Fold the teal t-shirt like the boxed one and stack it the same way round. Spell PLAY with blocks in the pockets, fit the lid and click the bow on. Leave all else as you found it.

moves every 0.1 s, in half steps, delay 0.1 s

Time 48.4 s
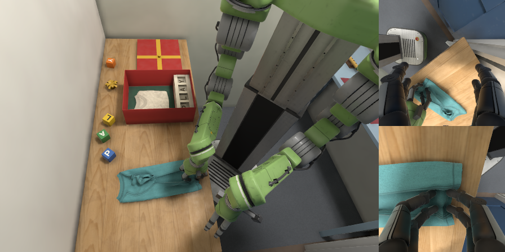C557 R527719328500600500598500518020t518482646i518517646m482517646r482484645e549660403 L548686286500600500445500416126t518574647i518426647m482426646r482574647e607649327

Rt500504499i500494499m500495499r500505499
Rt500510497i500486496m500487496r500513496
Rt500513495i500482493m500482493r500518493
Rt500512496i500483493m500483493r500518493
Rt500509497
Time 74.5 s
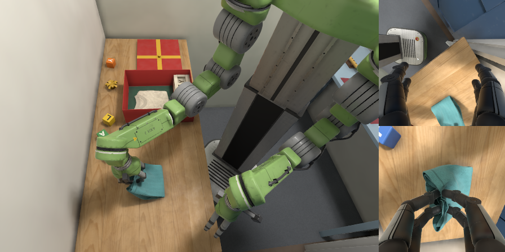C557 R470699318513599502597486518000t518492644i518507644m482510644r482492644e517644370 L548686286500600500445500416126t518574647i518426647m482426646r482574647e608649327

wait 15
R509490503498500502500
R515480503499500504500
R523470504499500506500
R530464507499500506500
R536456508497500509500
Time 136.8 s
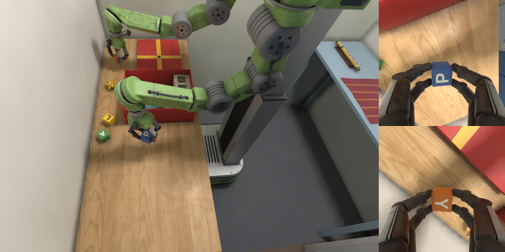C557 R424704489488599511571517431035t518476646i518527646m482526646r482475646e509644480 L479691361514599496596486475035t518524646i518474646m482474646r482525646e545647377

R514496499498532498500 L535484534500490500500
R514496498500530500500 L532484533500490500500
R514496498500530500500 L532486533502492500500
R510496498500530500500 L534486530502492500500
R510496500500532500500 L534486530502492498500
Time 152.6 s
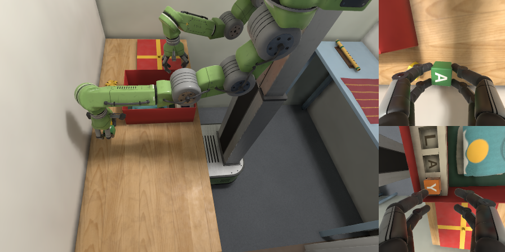C557 R503685454512599501401512492051t518467646i518533647m482533647r482467646e564642483 L436701368499599511498511401034t518525646i518475646m482475646r482525646e513632373

R484498511499504504500 L509490503500530500500
R482498511499504504500i500499500 L508488501500530500500i500524492r500476491
R482496511501504504500t500501500m500499500r500501500 L506486501500530500500
R482498511500504502500 L509486503500528500500
R482498513500504502500 L509484503500528500500
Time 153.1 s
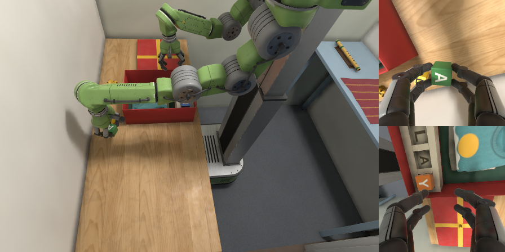C557 R498685457510599501401510496049t518467646i518532647m482533647r482467646e562642481 L438698369502599511470511405034t518525646i518475646m482475646r482525646e513629373

R480498514501504504500i500499500 L511486502500530500500
R480498516501506504500m500499500r500501500 L511484504500530500500
R481498518 L511482504500530498500
R481498520501504504500t500501500r500501500 L513480504500530500500
R479500520501506504500t500501500i500499500 L518480507500530500500
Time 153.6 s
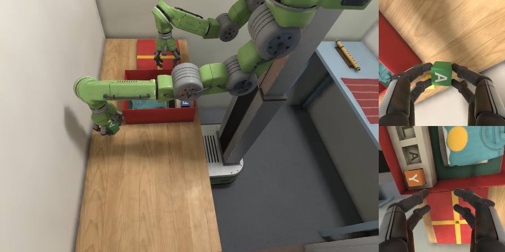C557 R492685460508600500400508500048t518468646i518531647m482532647r482468646e559643480 L440695369505599510446511416034t518525646i518475646m482475646r482525646e513627374

R476500525501508504500t500504499i500494498m500494499r500506499 L527478513500528500500
R475500531501508504500t500501500i500499500m500499500r500501500 L534470520500528500500
R472500536501508504500 L545468533500528500500
R473504540501508504500r500499501 L552466539500528498500
R475504541501508504500i500501500m500501500 L556470543500526498500
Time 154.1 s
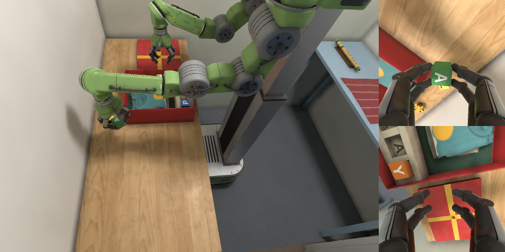C557 R485685467505600500400505507044t518470646i518529647m482530646r482470646e555644479 L447688374507599508426510433034t518525646i518475646m482475646r482525646e520626376

R477504541499508506500i500499500m500499500r500501500 L557474547500526498500
R484504537501508504500t500501500i500500499 L557482547500526498500
R492504532501508504500i500500499 L550488542500522498500
R498502521i500501500 L531494525502514498500
R499500508
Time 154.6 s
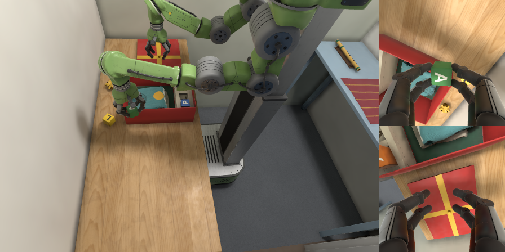C557 R480686477502600500401502514044t518470646i518529646m482530646r482470647e552647479 L461682385509599505413510452034t518525646i518475646m482475646r482525646e533625381

R500500502t500501500i500499500m500499500r500502500 L507500505
R500502510500502500500i500499500m500501500r500500501e502494500 L522500518500504500500e518520507
R500504522500506500500m500501500r500499500e502494502 L537498536500510500500e530532511
R501504530500506502500m500501500r500499500e500496502 L547498544500512500500e537528512
R501504530500506502500m500499500r500500499e500500502 L547496548500512500500e535518512
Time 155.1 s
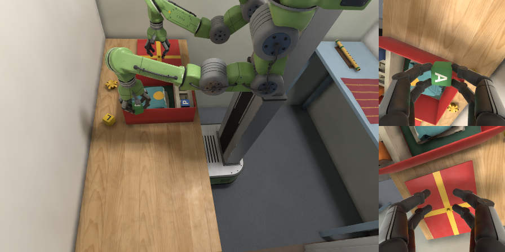C557 R479687481502600500401502516043t518471646i518530646m482530646r482471647e552646479 L466682390510599505410511457034t518525646i518475646m482475646r482525646e537629383

R499506527500506502500m500499500r500501500e498502500 L545498549500512500500
R498508525500506502500r500501500 L543500549500512498500
R498508525500506500500i500499500 L541498549500512498500
R498508525500506500500e496500501 L543498549502512500500e528516507
R498508525500506502500e498496500 L545498549502512500500e527522505
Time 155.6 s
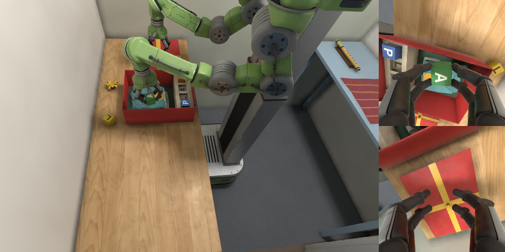C557 R479689488501600499402501522042t518471646i518529646m482529646r482471647e552647480 L478682402510599503406511467034t518525646i518475646m482475646r482525646e546631385

R501508526502508502500m500499500r500501500 L547500548502512500500
R499508527500508502500t500504499i500494499m500494499r500506499 L545498549500510498500
R499510529500506502500t500500501i500500501m500499500r500501500 L545500547500510498500
R499512531500506500500t500504499i500494499m500494499r500506499 L547500546502510500500
R500514533502506500500t500499500i500500501m500500501r500500501 L551500546502510500500
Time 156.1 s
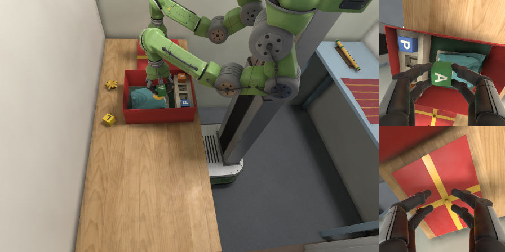C557 R478692495500600499404500528037t518473646i518526646m482526646r482474646e551647480 L489682415510599503403511477034t518525646i518475646m482475646r482525646e553635387

R502514536502508500500t500501500i500501500m500501500r500499500 L553500547500508500500
R507516537500508500500i500500501m500500501r500499500 L557502547500506500500
R507518541500508502500i500501500m500501500r500499500 L557504547502506500500
R509522541500506502500i500499500 L557504545502506498500
R509524537502506500500t500504499i500494498m500494498r500506499 L550506540502506498500
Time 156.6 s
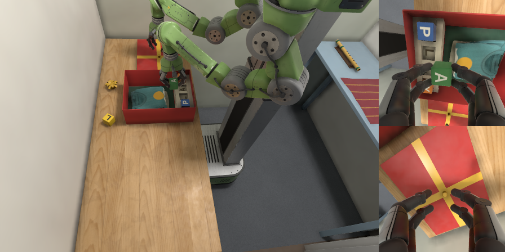C557 R478696505500600499406500534036t518474647i518526647m482526647r482474646e550649481 L503682428510599502402510484034t518525646i518475646m482475646r482525646e560637386

R508526531500508500500t500501500i500499500m500499500r500501500 L543510533500506500500
R504526524t500504499i500494499m500494499r500506499 L531518523500506500500
R501522514500506502500t500499501i500501501m500502501r500499501 L519526515
R501518508t500503499i500496499m500496499r500505499 L512528508
R501514504502502500500t500499501i500502501m500502501r500498501 L507526503
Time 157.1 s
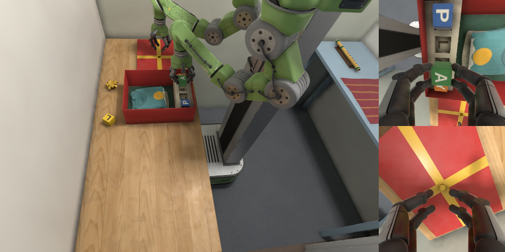C557 R479703513500600499408500539029t518477646i518521646m482522646r482478646e549652482 L512686436510599501401511489034t518525646i518475646m482475646r482525646e563640385

L504516499
Ri500503501
Rr500498500
hold
hold
L504504499
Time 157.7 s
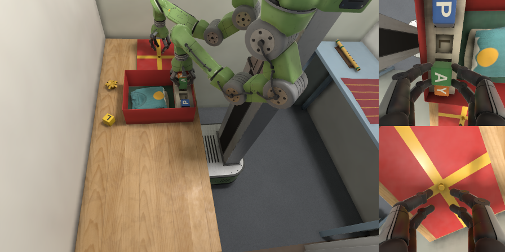C557 R479705513500600500408500540032t518476647i518524647m482524647r482476647e549652482 L513690436511599502401511489034t518525646i518475646m482475646r482525646e563643385

L504508499
L504510499500502500500
L504510499
L502508500
L502508500
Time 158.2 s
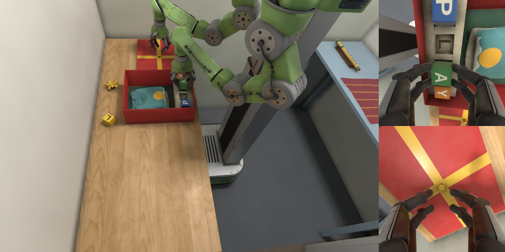C557 R479705513500600500408500540032t518476647i518524647m482524647r482476647e549652482 L513693436511599502401511490034t518525646i518475646m482475646r482525646e563644385

L502508498
L502508498
L502506500
L502506500
hold
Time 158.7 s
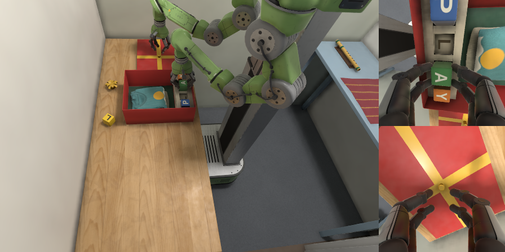C557 R479705513500600500408500540032t518476647i518524647m482524647r482476647e549652482 L513695436511599502401511490034t518525646i518475646m482475646r482525646e563645385

hold
Lt500483494i500522493m500523492
L502500498t500492498i500511498m500511497r500488497
L500500498t500501500i500500501m500500501r500500501
Li500499500m500499500r500501500
L502498500t500502500i500499500m500499500r500502500
L502492500t500502500i500498499m500499499r500502499
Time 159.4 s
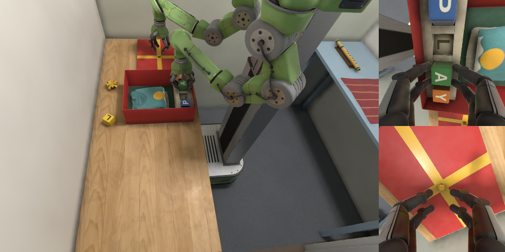C557 R479705513500600500408500540032t518476647i518524647m482524647r482476647e549652482 L513695436511599502401511490038t518527647i518473647m482473647r482527647e563645385

L502484500t500500499i500500499m500500499r500500499
L502476498t500503500i500496500m500496500r500503500
L500472498i500497500m500497500
L500468498t500507500i500494500m500493500r500507500
L498468498t500505500i500495500m500495500r500505500
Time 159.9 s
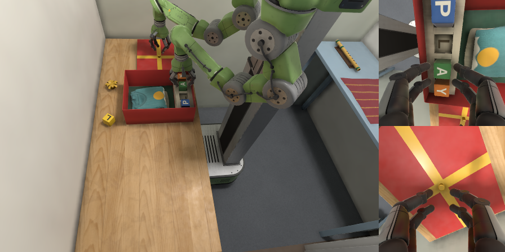C557 R479705513500600500408500540032t518476647i518524647m482524647r482476647e549652482 L513690436511599502401511490045t518530646i518469646m482470646r482530646e563643385

L500478500
hold
hold
hold
L491498494500498500500
L479496487502494498500
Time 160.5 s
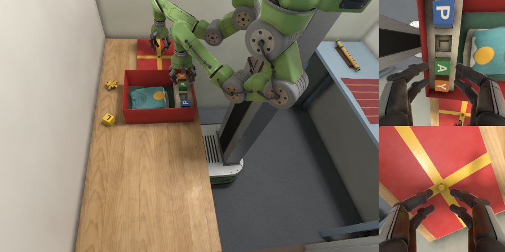C557 R479705513500600500408500540032t518476647i518524647m482524647r482476647e549652482 L512687436511599502401511490053t518534646i518465646m482466646r482534646e562641386

L466494482502492498500
L458492479500490498500
L451494474500486498500
L446496471500484498500
L443498468500482498500
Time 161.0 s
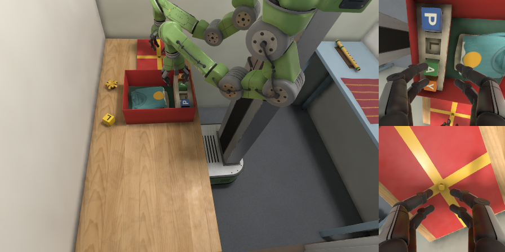C557 R479705513500600500408500540032t518476647i518524647m482524647r482476647e549652482 L503685432513599503403513482053t518534646i518465646m482466646r482534646e557639388

L443496468500482500500
L443496468500480502500
L443498468498480502500
L445498465498480502500
L445498465500482502500
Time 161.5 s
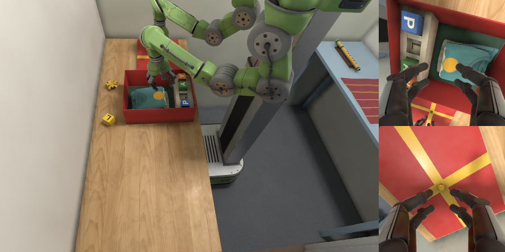C557 R479705513500600500408500540032t518476647i518524647m482524647r482476647e549652482 L487685424513599505407514465053t518534646i518465646m482466646r482534646e548638390

L445498465500482502500e461488499
L443498466500480500500e459488499
L443498466500480502500
L445500467498480502500
L445496467498480502500
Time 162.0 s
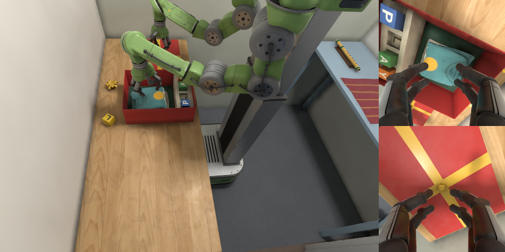C557 R479705513500600500408500540032t518476647i518524647m482524647r482476647e549652482 L472685415512599508415515450053t518534646i518465646m482466646r482534646e537636390

L445498467500480500500
L443500466500480502500
L441500464500478502500
L441500464500478502500
L441502466500478502500
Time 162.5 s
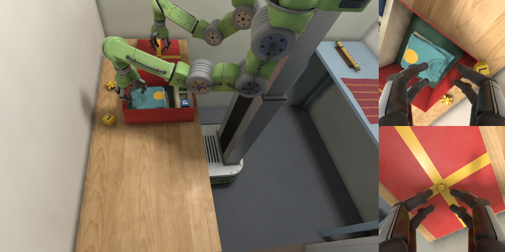C557 R479705513500600500408500540032t518476647i518524647m482524647r482476647e549652482 L455685406511599510427515433053t518534646i518465646m482466646r482534646e522634387

L443504466498478502500
L445504467498476502500
L448506469500476502500
L450510472500478502500
L453520474500482502500
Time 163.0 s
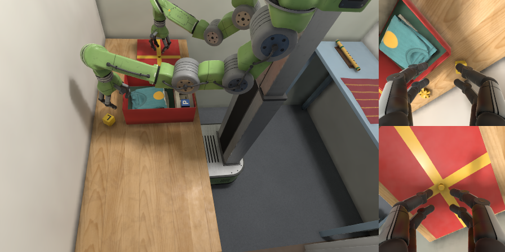C557 R479705513500600500408500540032t518476647i518524647m482524647r482476647e550652482 L441687398509599511441514421053t518534646i518465646m482466646r482534646e512632385

L455532478500486502500
L462546478500488502500
L469554483498488502500
L478556490498492502500
L489550496500496502500
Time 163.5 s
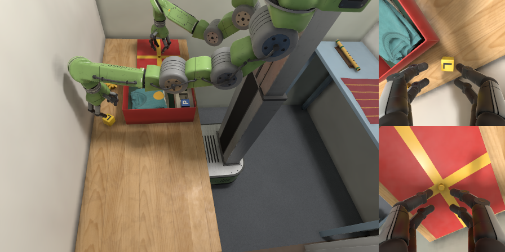C557 R479705513500600500408500540032t518476647i518524647m482524647r482476647e550652482 L429696393507599512452514413053t518534646i518465646m482466646r482534646e502629383

L498540498500498502500
L502530500
L502516500
hold
L502498500
